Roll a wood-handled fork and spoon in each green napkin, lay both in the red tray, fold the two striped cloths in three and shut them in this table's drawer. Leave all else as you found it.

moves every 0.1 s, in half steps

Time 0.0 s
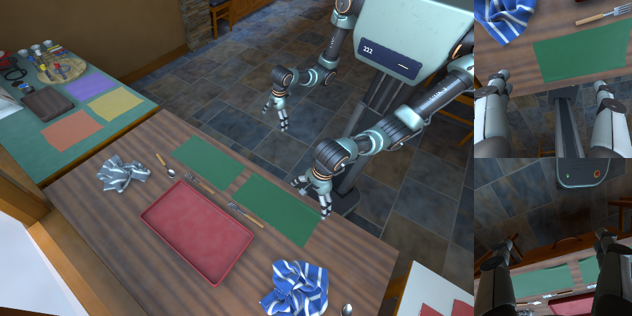C551 R548695463500600500558500418126t500425646i512574647m488574647e609662509 L564679348500600500442500582126t500575645i512426647m488426647e630641389

R501498501 L503498500
B502498501
B509494504
B518489509
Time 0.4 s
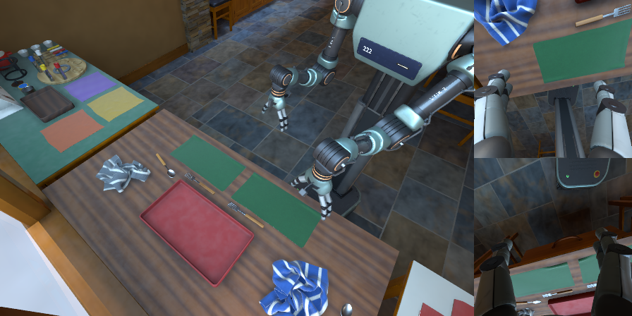C551 R546694463500600500558500419126t500425646i512574647m488574647e607662509 L563679348500600500442500581126t500575645i512426647m488426647e628641388

B527483513
B535478517
B543473521
R499500501 B550469525
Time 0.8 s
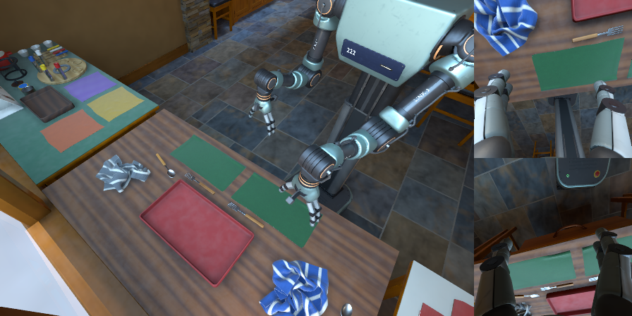C551 R528695456500600500562500422126t500425646i512574647m488574647e589662505 L551679341500600500438500578126t500575645i512426647m488426647e616641386

B555466527
B558464529
L501498502 B560462530
B560462530
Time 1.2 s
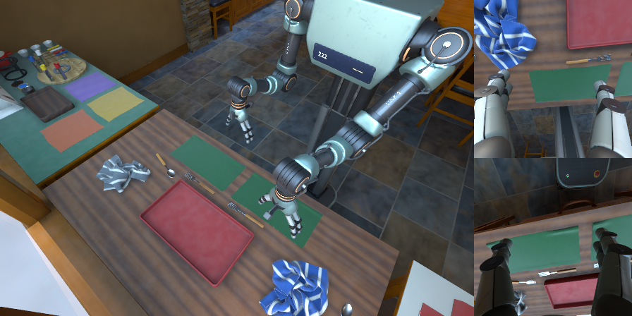C551 R501695443500600500569500427126t500425646i512574647m488574647e559662497 L533679331500600500431500573126t500575645i512426647m488426647e595641381

B561463530
B558465528
B555466527
B549469525
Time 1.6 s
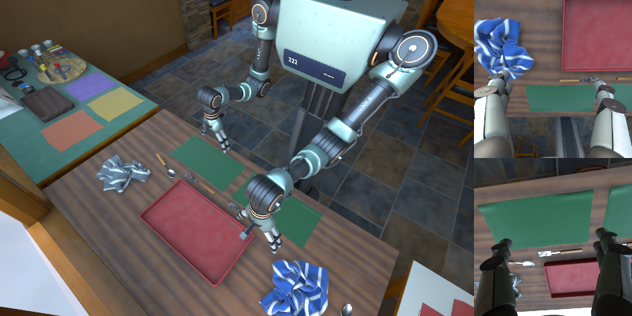C551 R475695427500600500574500433126t500425646i512574647m488574647e528662487 L516680319501600500426500567126t500575645i512426647m488426647e574641374

B543473522
B537477518
B528482514
B519487510
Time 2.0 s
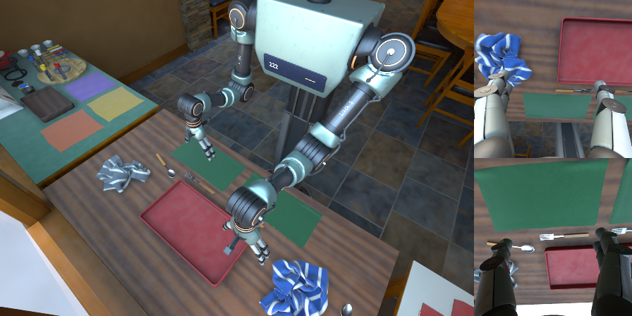C551 R460695418500600500578500437126t500425646i512574647m488574647e508662478 L507680311501600500422500563126t500575645i512426647m488426647e561641368

B510493506
hold
hold
hold
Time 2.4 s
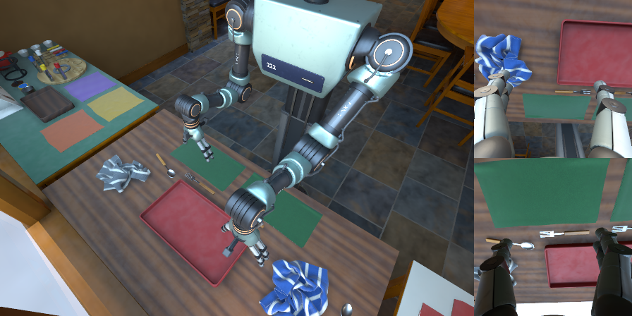C551 R460695417500600500578500437126t500425646i512574647m488574647e505662477 L507679310500600500422500563126t500575645i512426647m488426647e559641367

hold
hold
hold
hold
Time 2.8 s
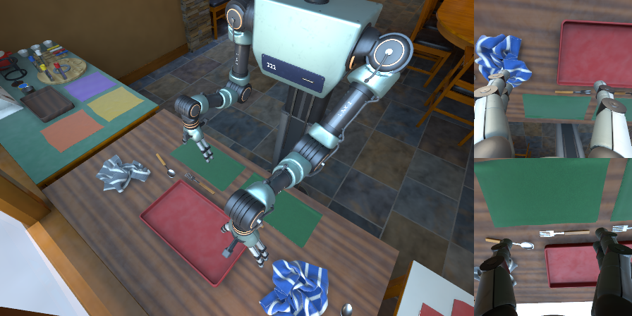C551 R459695416500600500578500437126t500425646i512574647m488574647e505662477 L506679310500600500422500563126t500575645i512426647m488426647e559641367

hold
hold
hold
E499502
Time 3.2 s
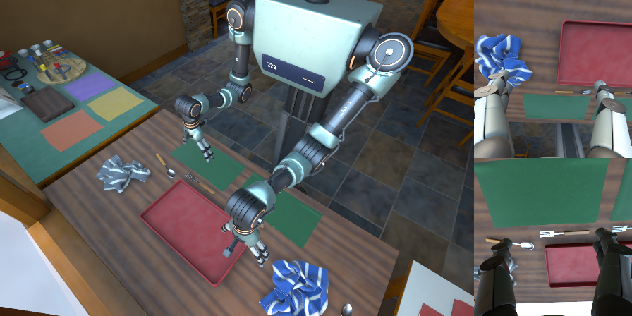C551 R460695416500600500578500437126t500425646i512574647m488574647e505662477 L507679310500600500422500563126t500575645i512426647m488426647e559641367

E489518
E473542
E459563
E458564
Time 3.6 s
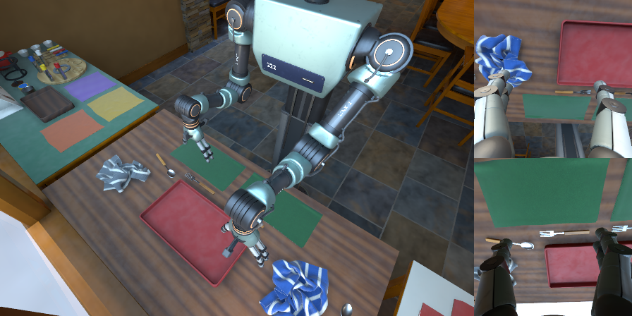C551 R459695416500600500578500437126t500425646i512574647m488574647e505662477 L506679310500600500422500563126t500575645i512426647m488426647e559641367

E470546
hold
hold
hold
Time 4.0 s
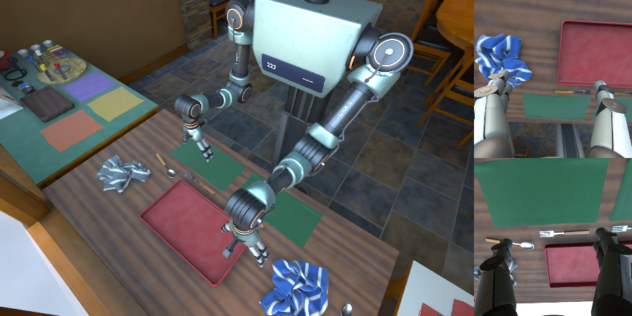C551 R459695416500600500578500437126t500425646i512574647m488574647e505662477 L507679310500600500422500563126t500575645i512426647m488426647e559641367

hold
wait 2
R493496503500508500500t500501500 L515498490500516500500t500499500i500501500m500501500
R484494505500518500500t500505502i500496501m500496501 L529498482500532500500t500494502i500505502m500505502
R479492506500524500500t500503500i500497500m500497500 L535498477500538500500t500497500i500503500m500503500
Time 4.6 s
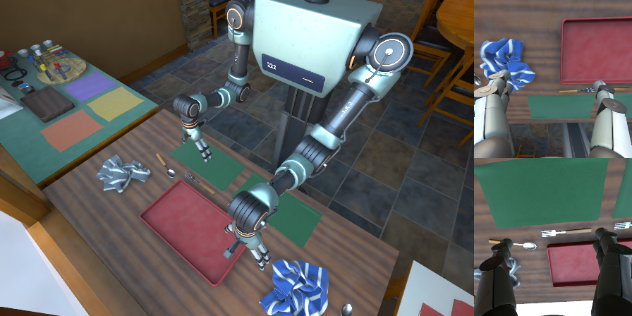C551 R458694417500600500574500433126t500426646i512573647m488573647e502661478 L509679308500600500429500571126t500574646i512427647m488427647e560642365

R481492508500524500500t500506502i500495502m500495502 L534500478500540500500t500494502i500505502m500505502
R481492508500522500500t500514503i500489503m500489503 L535500477500540500500t500486504i500511503m500511503
R481492508500522500500t500502499i500497499m500497499 L535498477500540500500t500497499i500503499m500503499
R479492506500522500500t500499498i500500498m500500498 L534498478500538500500i500500498m500500498
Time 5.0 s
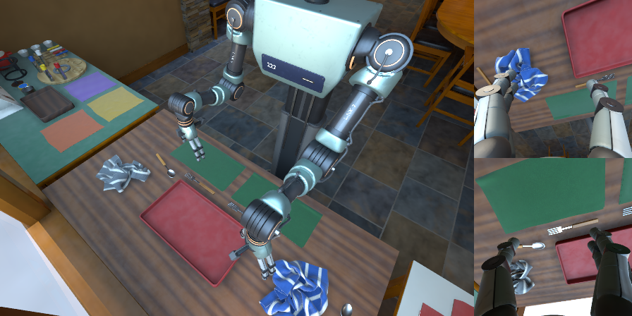C551 R453693418500600500562500422110t500437648i512564649m488564649e496660480 L516679303500600500452500588110t500563649i512436649m488436649e565643362

R479492506500522500500t500497497i500502497m500502497 L535500477500538500500t500504497i500498498m500498498
R478492508500522500500t500501499i500498499m500498499 L537500478500540500500t500500499i500501499m500501499
R481492508498522501500t500504500i500496500m500496500 L535498477500540500500t500497501
R481492508498522501500i500498501m500498501 L535498477500540500500t500486502i500510502m500510502
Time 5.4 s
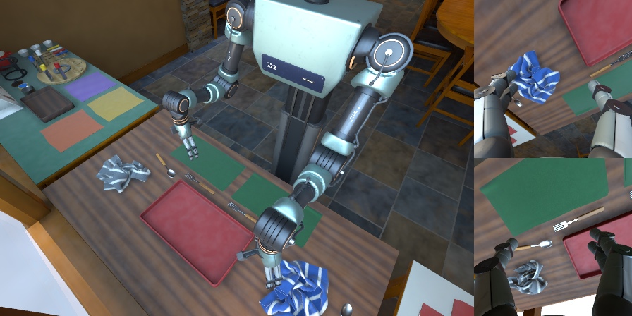C551 R449692419500600500551500414113t500434646i512564647m488564647e490659483 L522680299500600500475500597114t500566646i512435647m488435647e570643358

R481492508500522500500t500510502i500493502m500493502 L534498478500540500500t500496499i500504499m500504499
R479492506500522500500t500501500i500497500m500497500 L534500478498538501500i500503499m500503499
R478492508500524500500t500501499 L535500477498540501500t500503499i500501499m500501499
R479492509500524500500t500499499i500499499m500499499 L535498477500540500500t500500499i500502500m500502500
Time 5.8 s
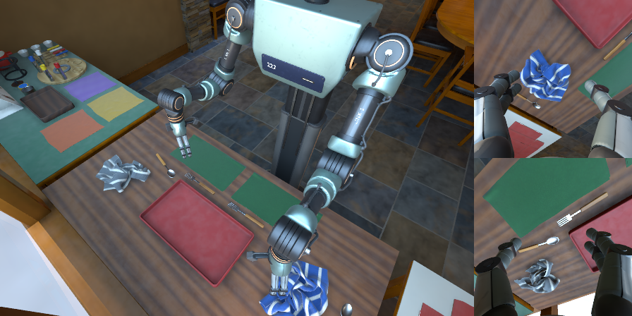C551 R444691421500600500534500406103t500439646i512560647m488560647e484657485 L529680293500600500507500600103t500561646i512441647m488441647e576643355

R481492508500522500500t500502499i500498499m500498499 L534496478500538500500t500497500i500505500m500505500
R481492508500522500500t500503499i500497499m500497499 L534498478500538500500t500495500
R481492508500522500500t500504500i500496500m500496500 L534500478500540500500i500502500m500502500
R481492508500522500500t500503500i500495500m500495500 L535500477500540500500t500487501i500508501m500508501
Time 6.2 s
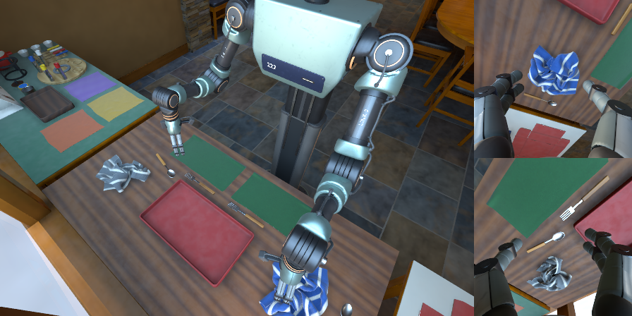C551 R440689422501600500518500402097t500442645i512557646m488557646e479654487 L536680288500600500534500594095t500557646i512445647m488445647e581643351

R481492508500522500500t500503500i500495500m500495500 L535498477500538500500t500498500i500505500m500505500
R479492506498522501500i500495500m500495500 L534498478500538500500t500499500
R478492508500522503500t500503500i500495500m500495500 L534498478500540500500t500501499i500503499m500503499
R479492509500522500500t500503500i500496500m500496500 L534498478500540500500
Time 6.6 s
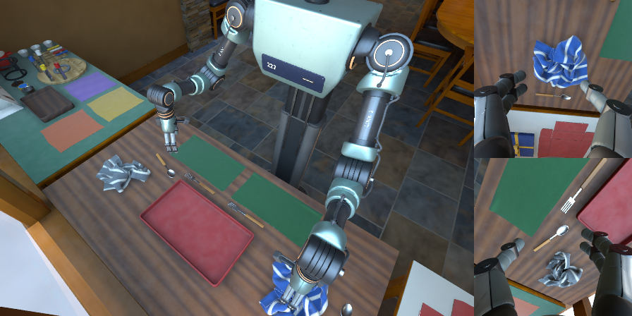C551 R435688423500600500502500400089t500445645i512551647m488551647e474652489 L543680283500600500559500580085t500553646i512451647m488451647e586641347

R481492508500522500500t500503500i500495500m500495500 L534498478500538500500t500497500i500504500m500504500
R481492508500522500500t500504500 L534500478500538500500t500496500
R481492508500522500500t500504500i500495500m500495500 L535500477500540500500t500495500i500504500m500504500
R481492508500522500500t500504500 L537498478500540500500
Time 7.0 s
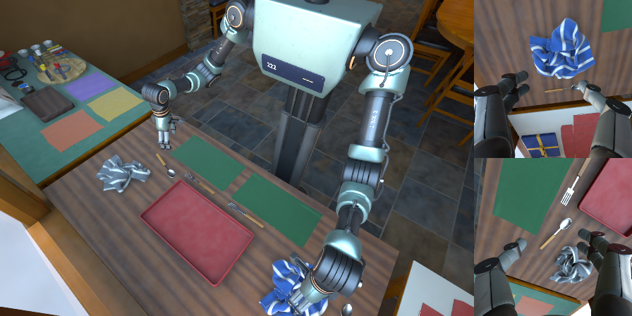C551 R431687424500600500486500401080t500449645i512546647m488546647e470649490 L550680278500600500580500561077t500549646i512454647m488454647e591640344

R479492506500522500500t500504500i500495500m500495500 L535498480498538501500t500497500i500504500m500504500
R478492508500522500500t500504500 L534498478498538501500t500497500
R479492509500522500500t500504500i500495500m500495500 L534500478500540500500i500505500m500505500
R481492508500522500500t500504500 L534498478500540500500t500497500
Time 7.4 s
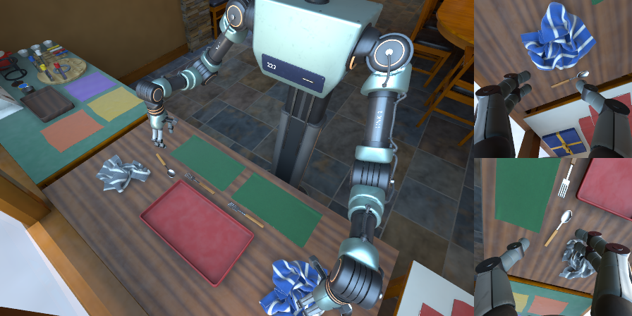C551 R426686426501600500471500404070t500454645i512541647m488541647e466647491 L557680273500600500593500536070t500545646i512458647m488458647e595638341

R481492508500524500500t500504500i500496500m500496500 L534498478500540500500t500495500i500505500m500505500
R479492509500524500500t500505500i500497500m500497500 L534498478500538500500
R481492508498522501500t500505500i500496500m500496500 L534498478500538500500t500495500i500505500m500505500
R481492508500522503500t500505500 L534498478499538498500t500495500i500503500
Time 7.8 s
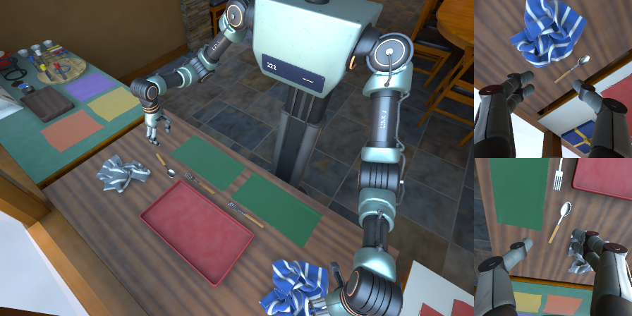C551 R422684427501600500455500411061t500459645i512537647m488537647e463644492 L563680269500600501600500509061t500540646i512463647m488463647e599635339

R479492509501522502500t500505500i500495500m500495500 L535498477498540501500t500495500i500505500m500505500
R479492509500522500500t500505500 L537500478498540501500t500495500i500503500m500503500
R479492506500522500500t500505500i500495500m500495500 L537500478500540500500t500494499i500505499m500505499
R479492506500522500500t500505500 L534498478500540500500t500485497i500512498m500512498
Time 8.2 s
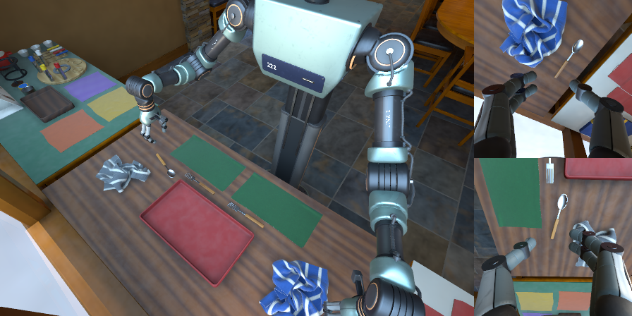C551 R417683428500600500442500419051t500465645i512533647m488533647e461642493 L570681264500600500598500481050t500534645i512467646m488467646e602632336

R481492508500522500500t500505499i500496499m500496499 L531498478500540500500t500495500i500505500m500504500
R479494509500522500500t500503500i500497500m500497500 L532498479499538498500t500495500i500504500m500504500
R479492509500522500500t500505499i500496499m500496499 L534498478499538498500t500501501i500500501m500500501
R479492509498522501500t500513497i500490498m500490498 L534498478498540501500t500497500i500502500m500502500
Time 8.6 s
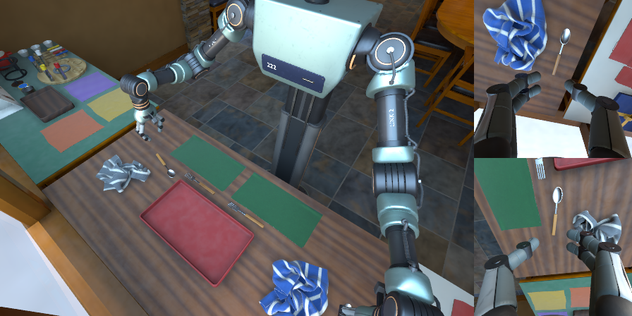C551 R413682429501600500431501428043t500469645i512529646m488529646e458640493 L576681259500600500590500457037t500527645i512473646m488473646e603629333

R481492508498522501500t500501500i500499500m500499500 L533500481500538500500t500500501i500500501m500500501
R489494506500514500500t500509498i500493499m500493499 L524498488500524500500t500496500i500503500m500503500
Rt500496502i500502502m500502502 Lt500501500i500500501m500500501
L501498502
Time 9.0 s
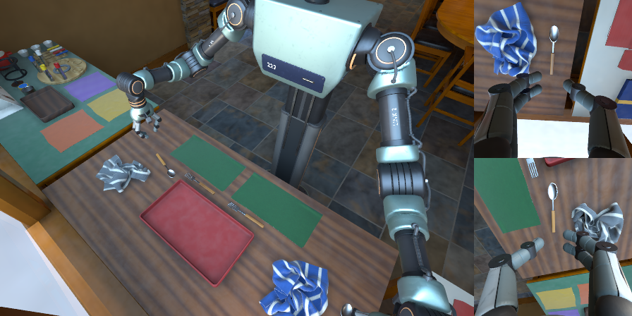C551 R410681430500600500422500437028t500477644i512523646m488523646e457639493 L581681256500600500579500439032t500525645i512475647m488475647e604626332

Ri500503501m500503501 Li500499500m500499500
hold
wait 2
L501498504
R503498503 L502496506
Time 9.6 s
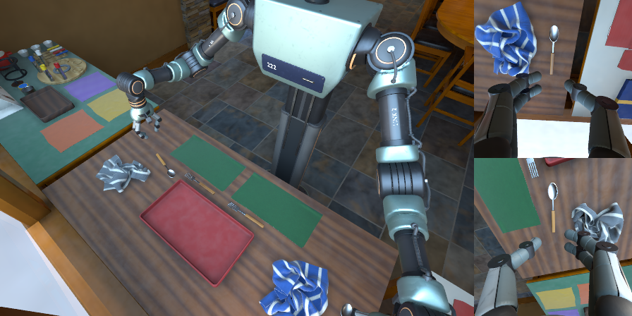C551 R410681430500600500423500437036t500473645i512526647m488526647e457639493 L581681256500600500579500439035t500527645i512474647m488474647e604626332

hold
hold
hold
hold
R501504502e499508496 L501504502e496506498
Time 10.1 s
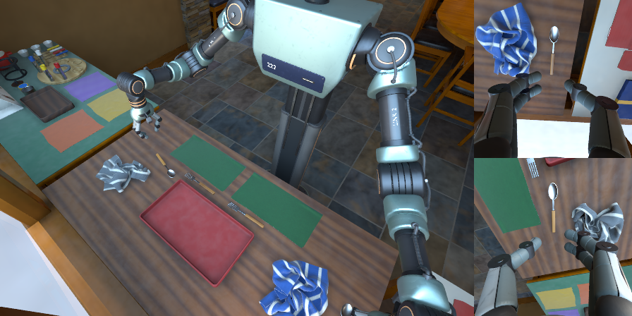C551 R410681430500600500423500437036t500473646i512526647m488526647e457639493 L581681256500600500579500439035t500527645i512474647m488474647e605626332

R501516502e499520496 L501516502e497518500
R501530502e500534497 L501532502e497532500
R501542502e502544496 L501542502e497540500
R501554502e503552495 L501552502e496546501
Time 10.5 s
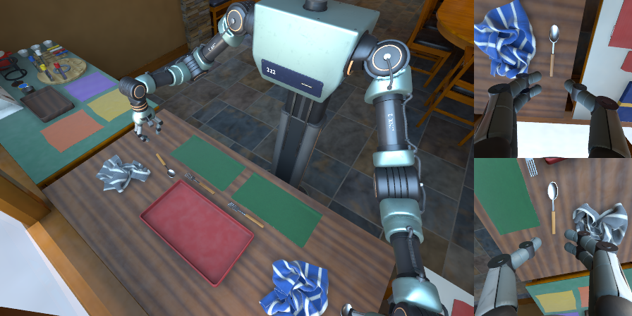C551 R410687430500600500423500437036t500473645i512526647m488526647e457644493 L581687256500600500579500439035t500527645i512474647m488474647e605632332

R501556502e503552495 L501554502e496548501
R501550502e503550495 L501552502e496546501
R503544503e502546496 L501544502e497544500
R503544503e500546497 L501542504e497544500
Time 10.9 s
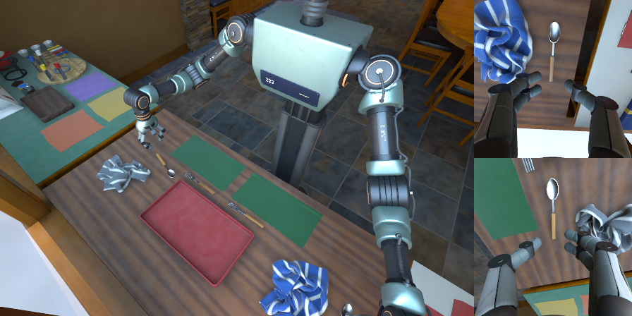C551 R410698430500600500423500437036t500473646i512526647m488526647e457655493 L581698256500600500579500439035t500527645i512474647m488474647e604642332

R501540502e500544497 L500540503e497542500
R501540502e501546494 L501540502e497542500
R501542502e501546494 L501542502e497542500
R501540502e500544497 L501538502e499542498
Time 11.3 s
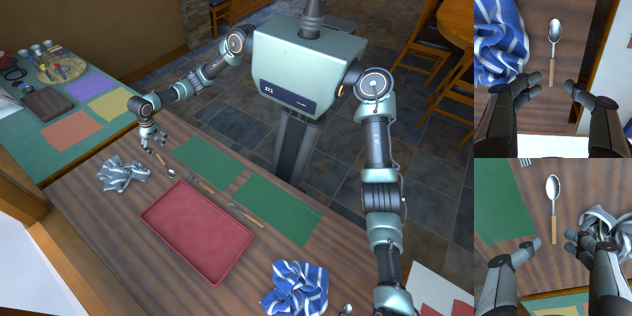C551 R410707430500600500423500437036t500473646i512526647m488526647e457664493 L581707256500600500579500439035t500527645i512474647m488474647e604651332

R501542502e500546497 L503542503e497544500
R501542502e500546497 L501542502e497544500
R501538502e499544496 L501538502e497542500
R501530502e496542498 L501530502e499542498
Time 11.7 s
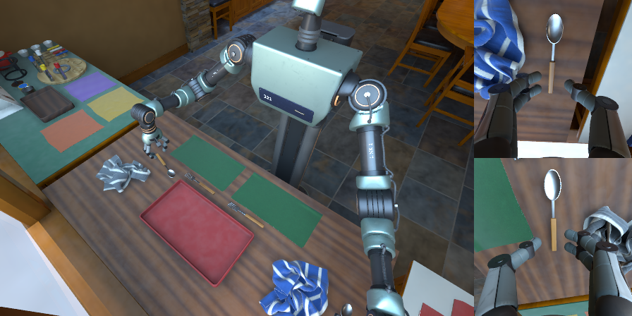C551 R410716430500600500423500437036t500473646i512526647m488526647e457673493 L581716256500600500579500439035t500527645i512474647m488474647e604660332

R501516502e496526498 L501514502e499526498
hold
hold
hold
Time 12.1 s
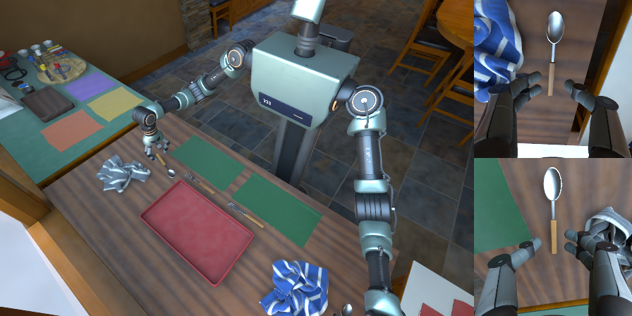C551 R410718430500600500423500437036t500473646i512526647m488526647e457676493 L581718256500600500579500439035t500527645i512474647m488474647e605664332

hold
hold
R500520503500502500500t500501500i500499500m500499500 L498522501500502500500
R498542501 L498544501
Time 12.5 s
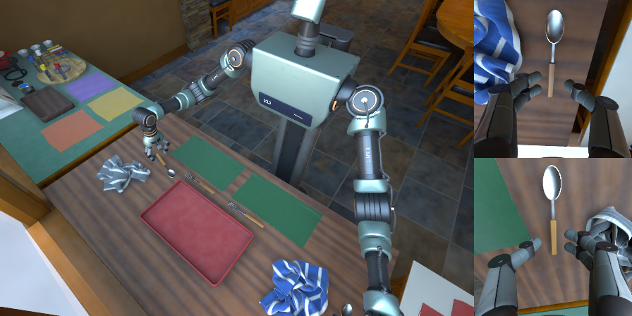C551 R410721431500600500422500437035t500473645i512526647m488526647e457677493 L581721256500600500579500439035t500527645i512474647m488474647e604664332

R498550501500502500500t500504499i500497499m500497499 L497552503t500497499i500503499m500503499
R498544501t500501500i500499500m500499500 L496546501t500498500i500502500m500502500
R500536503498502501500t500504499i500497499m500497499 L498538501t500496499i500503499m500503499
R501530502t500499500i500501500m500501500 L500528503t500492498i500507498m500507498
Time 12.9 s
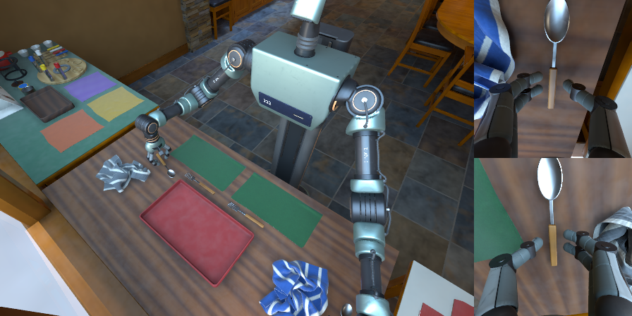C551 R410730430500600500421500438030t500476645i512524646m488524646e460680491 L581730256500600501579500439030t500524644i512477646m488477646e601664332

R501522502i500500501m500500501 L500522503t500499500i500501500m500501500
R501518502t500499501 L501516502t500503501i500498501m500498501
R501514502 L501514502t500505502
R501510502 L501510502
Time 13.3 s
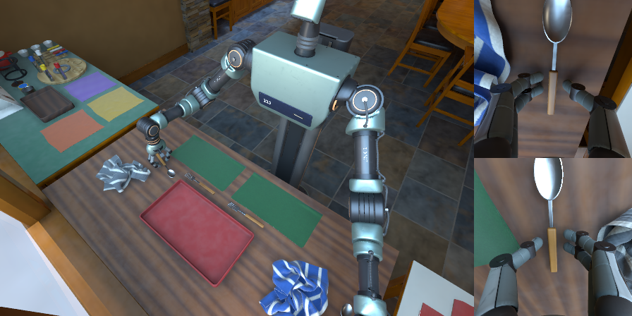C551 R409733430500600499421499438032t500475646i512524647m488524647e462681491 L580734256500600500579500439030t500524645i512477646m488477646e600664332

R501510502 L501510502
R501512502 L501512502
L500512503500500500500t500502501i500498501m500498501
Ri500500499m500500499
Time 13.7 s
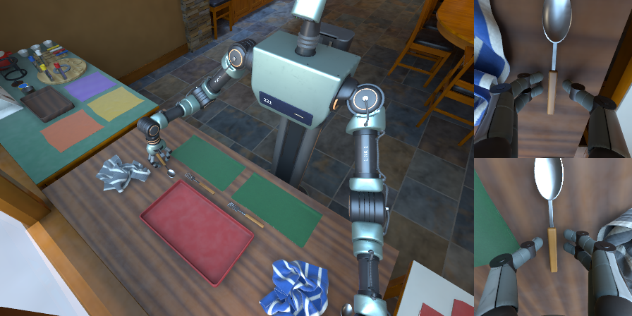C551 R409733430500600499421499438032t500475645i512524647m488524647e462681490 L580734256499600500579500438030t500524645i512477646m488477646e599663332

Lt500503501
hold
Rm500501500 Lt500502501
R501504502t500504499i500497500m500497500 L500506503t500496500i500502500m500503500
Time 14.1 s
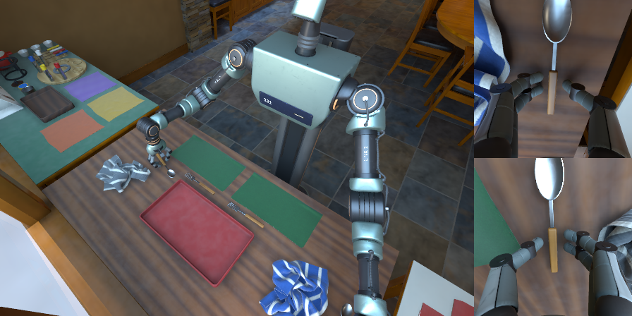C551 R410733431500600500421500438031t500476645i512524646m488524646e462681490 L580734256500600500579500439030t500524645i512477646m488477646e599664332

R501500502t500509498i500493499m500493499 L500502503t500491498i500506499m500506499
R500498500t500513496i500490498m500490498 L501500502t500487496i500509498m500510498
Rt500511497i500491498m500491498 L503500503t500488496i500509497m500509497
Rt500508497i500492498m500492498 Lt500492497i500508498m500508498
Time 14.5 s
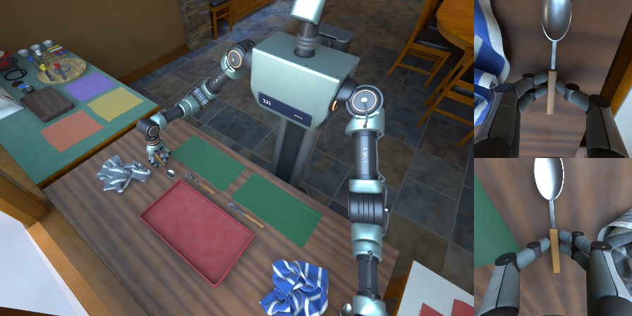C551 R409734430500600500421500438011t500487642i512515645m488516644e462681490 L580734255500600500579500438011t500513642i512485644m488485644e600664332

Rt500505499m500494499 Lt500497500i500504500m500504500
Rm500496500 Lt500499501i500502501m500502501
Lt500498500i500503500m500503500
Rt500506498i500496499m500495499 Lt500494498i500505498m500505498
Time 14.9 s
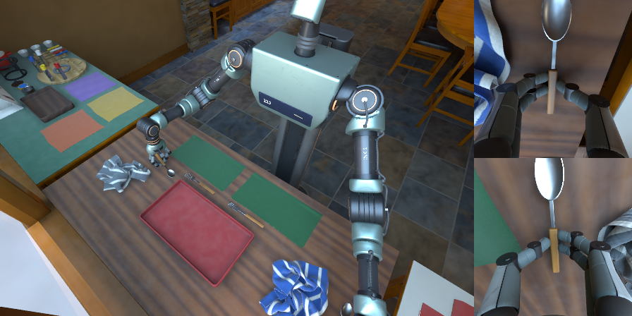C551 R409733430500600500421500438010t500487643i512515645m488515645e462681491 L580734256500600500579500439011t500513643i512485645m488485646e600664332

Rt500507498i500494499m500494498 Lt500493497m500506498
Lt500492497i500507498m500507498
Rt500507497m500493498 Lt500492497
Rt500508497i500493498 Lm500507498
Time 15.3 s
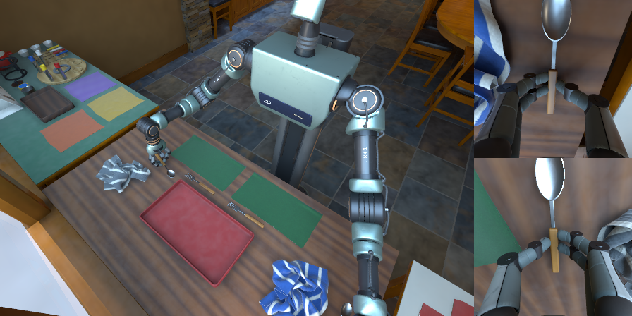C551 R410733430500600500421500438009t500488643i512514645m488514645e462681491 L580734256500600500579500439010t500513643i512486645m488486646e600664332

hold
Rm500493498 Lt500492497i500507498m500508498
Ri500493498
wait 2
R501496502 L503496503
R501490502e501492494 L503490503e497488500
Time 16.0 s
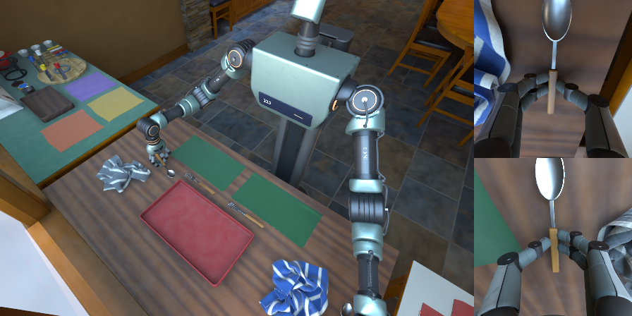C551 R409733430500600500421500438009t500488643i512514646m488514646e462681491 L580733256500600500579500438009t500513643i512486646m488486646e600664332

R501478502e501480494 L501478502e496476498
R501466502e501468494 L500466500t500490497i500507498e493462498
R503458503t500505499i500495499m500495499e501462494 L500456503e496458498
R501448502t500506498e499456496 L501446502e500454500
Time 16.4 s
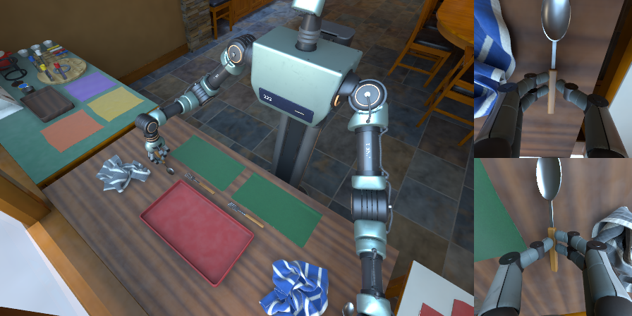C551 R410728430500600500421500438002t500492642i512510644m488510644e462675491 L580729255500600500579500439009t500513644i512486646m488487646e600658332

R501446502t500507498e497456497 L503444503t500490496i500509497m500509497e500456500
R501450502t500508497i500495499m500495499e499458496 L503450503e499456498
R501456502e501460494 L500456503e496456498
R501456502t500509496i500494498e501460494 L501456502e496456498
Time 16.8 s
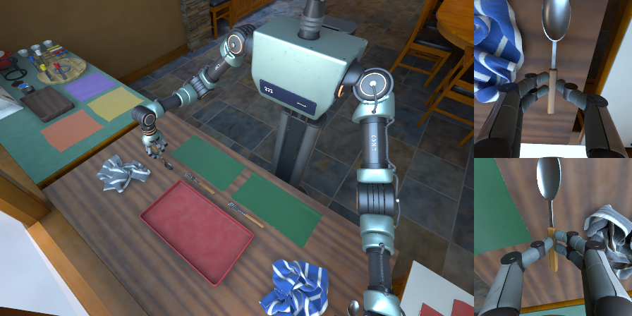C551 R410717430500600500421500438000t500492644i512509645m488509645e461666491 L580717256500600500579500439009t500513644i512487646m488487646e601650332

R501458502m500494498e501460494 L501458502e496456498
R501456502t500510496i500494498e501460494 L503456503e497456500
R503458503e501460494 L501456504e496456498
R503456503t500509496i500493498m500493498e501460494 L500454503e496456498
